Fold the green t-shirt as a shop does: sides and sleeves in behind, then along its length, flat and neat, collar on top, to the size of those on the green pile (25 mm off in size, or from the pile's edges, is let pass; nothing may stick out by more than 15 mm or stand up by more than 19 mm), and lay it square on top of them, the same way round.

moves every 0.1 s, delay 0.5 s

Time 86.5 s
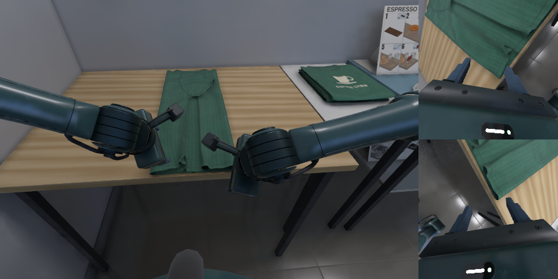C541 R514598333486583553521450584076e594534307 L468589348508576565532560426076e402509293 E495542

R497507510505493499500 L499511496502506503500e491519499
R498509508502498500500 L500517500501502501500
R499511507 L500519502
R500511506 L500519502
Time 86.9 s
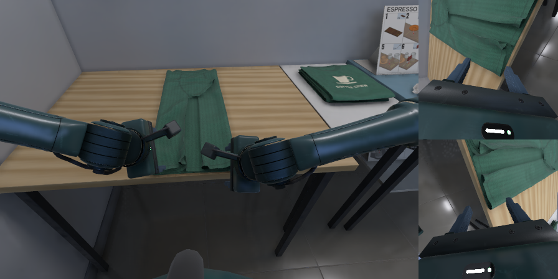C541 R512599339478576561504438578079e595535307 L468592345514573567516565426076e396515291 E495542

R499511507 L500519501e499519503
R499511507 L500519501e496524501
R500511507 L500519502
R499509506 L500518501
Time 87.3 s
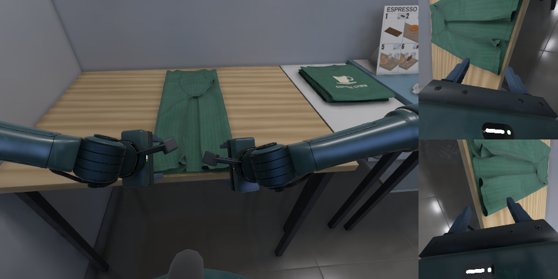C541 R510602343473571565494432573079e595538307 L467597344517571568505568427079e393522291 E495542

R500506504 L500511501
R500502501
hold
hold
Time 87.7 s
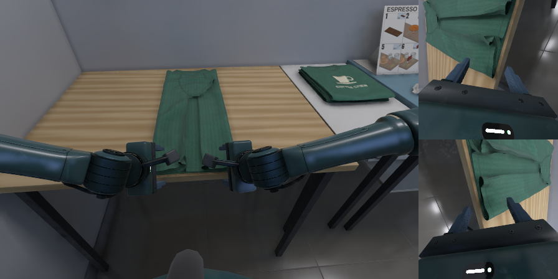C541 R510607346473571564495432573079e594541307 L467605344517571568506568427079e393531292 E495542

hold
hold
R500499500
hold
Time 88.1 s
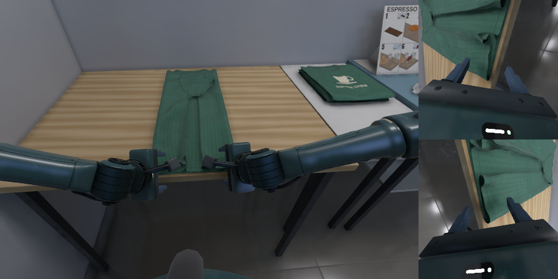C541 R510610348473571564495432573079e594542308 L467610345517571568506568427079e393535293 E495542

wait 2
R500503501 L500503501
R500507501 L500507502
R500509501 L500509503
R500508501 L499508504
R500508501500499500500 L499508503
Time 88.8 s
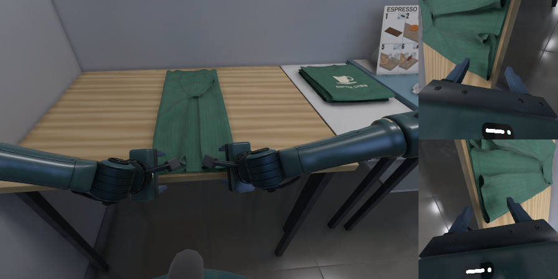C541 R510610348472571564495432573079e594542308 L467610345517571568506568427079e393535293 E495542

R500508501e498501501 L500508503
R500508501 L500508503
R499507501 L499507503
L499504502
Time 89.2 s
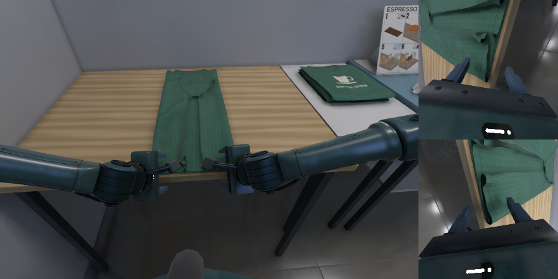C541 R510612348473571565495432573079e593544308 L467613346517571568506568427079e393536293 E495542

R500501500
hold
hold
hold
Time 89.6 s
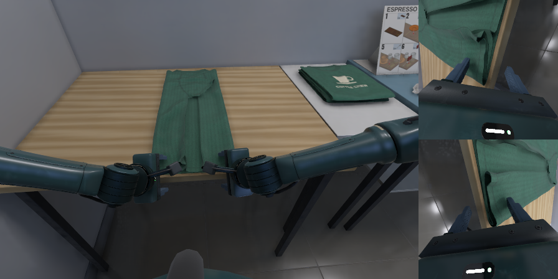C541 R510616349472571564494432573079e592545308 L467617347517571568505568427079e394539294 E495542

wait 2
R500501500 L500501500
L500502500
R500501500 L500503500
R500501500
R500501500 L500502500
R500501500 L500502500
R500501500 L500502500
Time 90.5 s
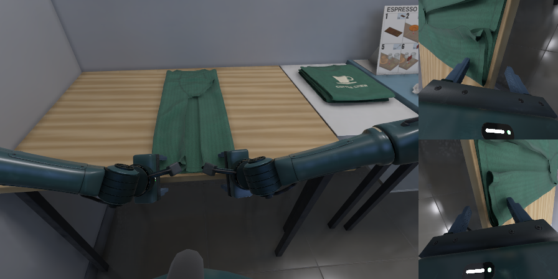C541 R510617349472571564494432573079e592546308 L466617348517571568506568427079e394540294 E495542

R500501500
L500502500
hold
hold
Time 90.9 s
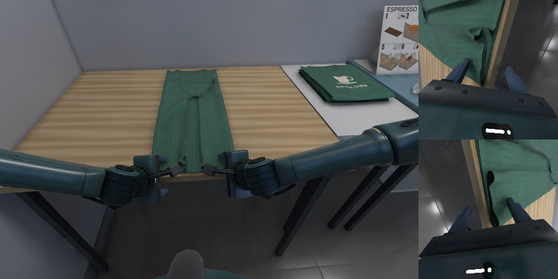C541 R510617349472571564494432573079e592546308 L466618348517571568506568427079e394540294 E495542

hold
R500501500
L500501500
R500501500 L500502500
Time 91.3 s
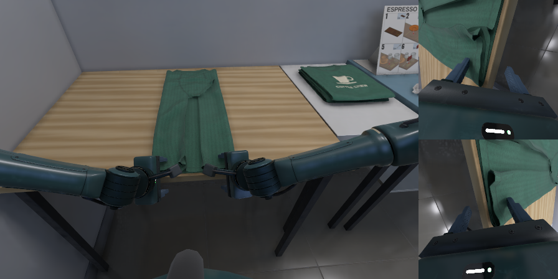C541 R510617349472571564494432573079e592546308 L466619348517571568506568427079e394541294 E495542

R500502500
R500503500 L500502500
R500503500
R500502500 L500503499
R500502500
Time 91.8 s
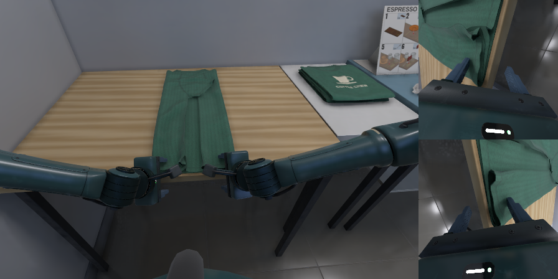C541 R510618349472571564494432573079e592546308 L466619348517571568505568427080e394541294 E495542

R500502500
R500502500 L500503500499500500497
hold
R500502500
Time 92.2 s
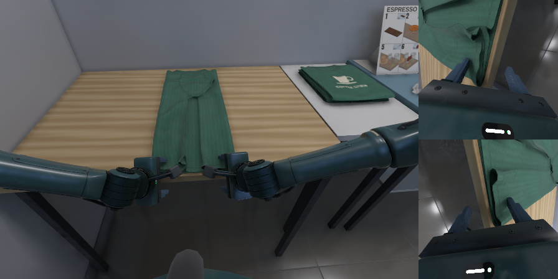C541 R510619349472571564494432573079e592547308 L466619348517571568505569428080e394542294 E495542

hold
hold
R500503500
hold
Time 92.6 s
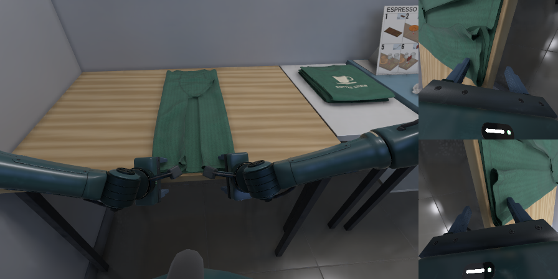C541 R510619349472571565494432573080e592548308 L466619348517570569506569428078e394542294 E495542

R500502499 L501504498
R500503497 L501504496
R500503495 L501503494
R500502493499500499497 L500503492
R501503493 L500504492
R501504493 L500504493
R501503492 L501503493
R501503492 L501503492
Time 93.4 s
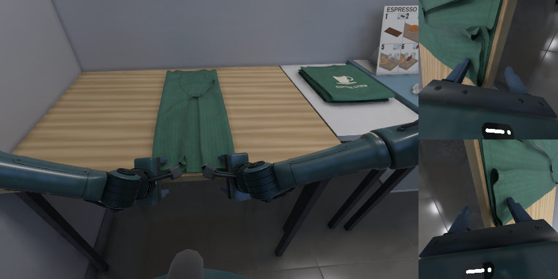C541 R510619349472571565494431572080e592548308 L467619347517570569505569428078e395542294 E495542

R502503493 L500504492
R502503493 L500504493
R501503493 L500503492
R501503493 L501503492
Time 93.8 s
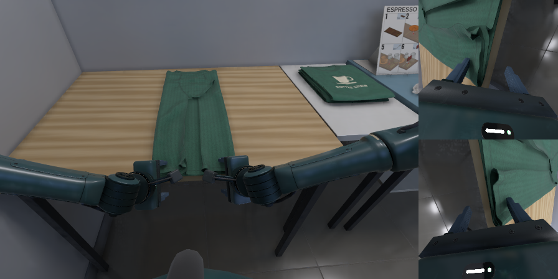C541 R510619346473571565494431572078e592549308 L467619345517570569505569428078e394543293 E495542

R501503493 L501504493
R501503493 L500504493
R501503493 L500503493
L500503495
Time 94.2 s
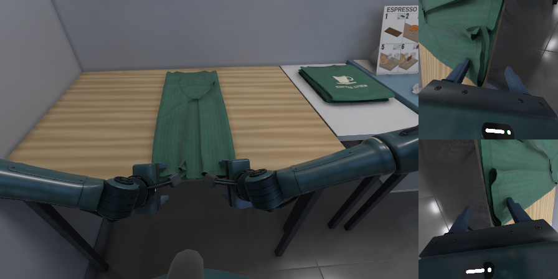C541 R510619344473571565494431572078e593549307 L467619342517570569505569428078e393543293 E495542

L500504497
hold
hold
Le498505498
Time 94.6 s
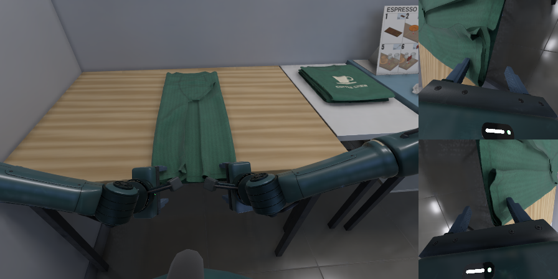C541 R510619341473571565494431572078e593550307 L467619340517570569505569428078e393544293 E495542

hold
hold
L500503499
hold
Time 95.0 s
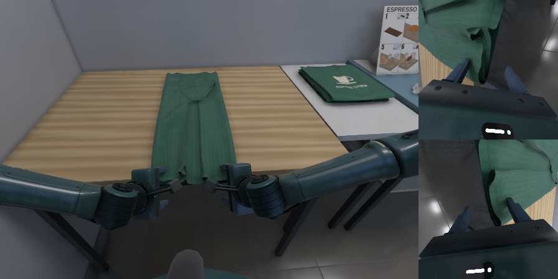C541 R510619340473571565494431572078e593550307 L467619339517570569505569428078e393544292 E495542

R501502500498500500500 L500501499498500499500
R501500500497500501490 L500499500497500499490
R501498501 L500498501
R501497502498501500482 L500498501497500500485
R500498501 L499498501497500500500
R500499501497500499487 L499499501497500500488
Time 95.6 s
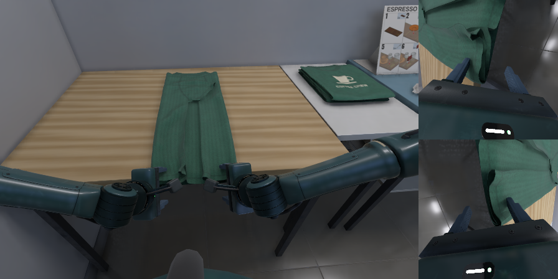C541 R510619340473571565494431572078e593550307 L467619339517570569505569428078e392545292 E495542

R500498501 L499498501
R501499500497500500487 L500499500498500500488
R501499501 L500498501498500500500
R501499500498500500488 L500498500497500500487
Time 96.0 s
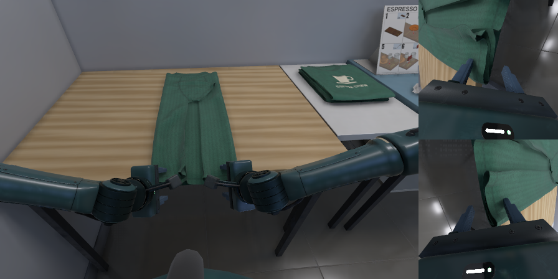C541 R510617341472571564495432573061e594548307 L467617340518572567506568427061e392543292 E495542

R500498500498500499500 L500497500
R501498498497500499490 L500497499498500500490
R500496499497500500490 L500496499498500500490
R501497500498500500490 L500497500498500500490
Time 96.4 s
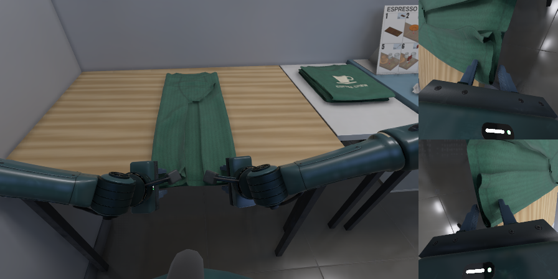C541 R510615342472573562495434575039e594546307 L467615340518573566506566425039e392541292 E495542

R500497501499500500490 L500497501499500500491
R500499501 L500498502500500500496
hold
hold
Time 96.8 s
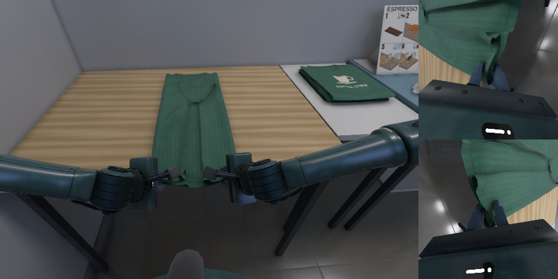C541 R510613342472574561494435576021e594545307 L467614340518574564506565424021e391539292 E495542

R500500500500500500495 L500501500500500500495
R500500500500500500495
hold
hold
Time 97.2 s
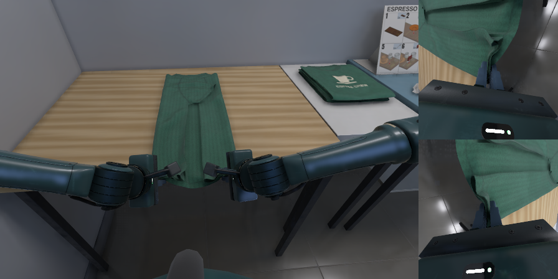C541 R510612342472575560494437577010e595543307 L467612340518575563506563423007e391538292 E495542

hold
hold
hold
hold
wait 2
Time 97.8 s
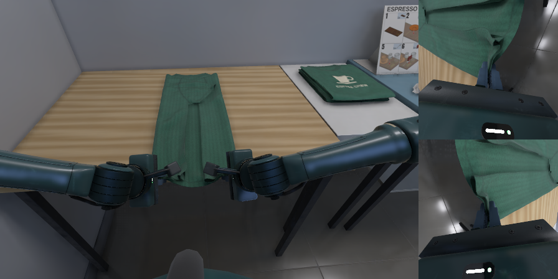C541 R510612342472575560494436577006e595543307 L467613341518575563506563423005e391538292 E495542

R500501500
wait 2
R501498494497500499500 L500497494497500499500
R501495488494500499500 L501494488494500499500
R501493487494500499500e499487501 L501492486494500500500
R501493487494501499500e500488501 L501492485494500500500
R501493483492500499500 L501493482492500499500
R503493479491500499500 L501494479491500499500
R503493478491500499500 L502494477491500500500e499489498
R503494478491500499500 L502494477491500500500e501487499
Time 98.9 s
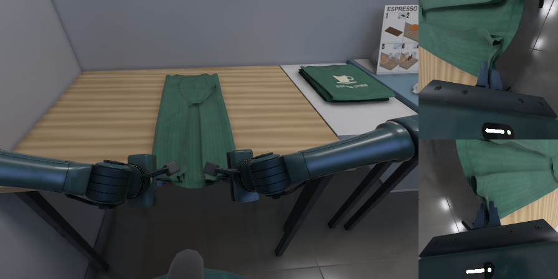C541 R511611339473578556494441580006e595540307 L467611337518579559507559420005e390535291 E495542

R503494478491500499500 L501494477490500499500
R503494477490500499500 L501494477490500499500
R503494477490500499500 L501494478491500499500
R503494478491500499500 L501495478491500500500
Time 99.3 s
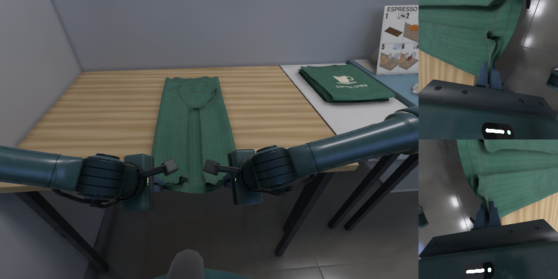C541 R511608332474584548493449586006e596538306 L468608330519584551507550414005e389533290 E495542

R502494480491501499500 L501494479491500500500
R502494481491501499500e501492499 L502494480491500499500
R502494481491500499500e500491499 L502494482491500499500
R502495481491500499500 L502494482491500499500
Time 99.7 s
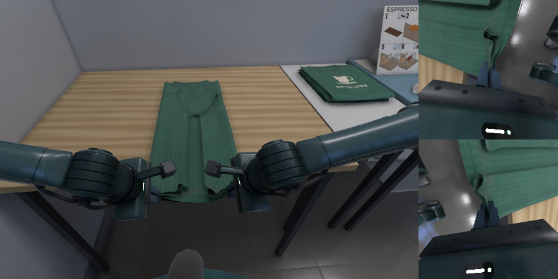C541 R512606322475590535493462592006e598535305 L468606320520590539508538408005e389528288 E495542

R501494482491500499500 L501494481491500499500
R502494482492500499500 L501494481491500499500e500493497
R502494481492500500500 L501494481491500500500e500493498
R502493484492500500500 L502493484492501500500
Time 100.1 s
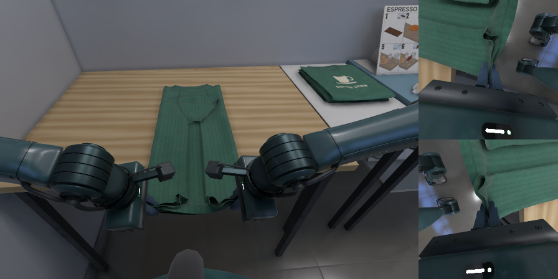C541 R513603313476594523493475596006e598532304 L469603311520594526508525404005e387526287 E495542

R500489498 L500489498497500500500
R498485514501500500500 L498485514501500500500
R498483521504500500500 L498483521503500500500
R498483521504500500500 L499484521504500500500
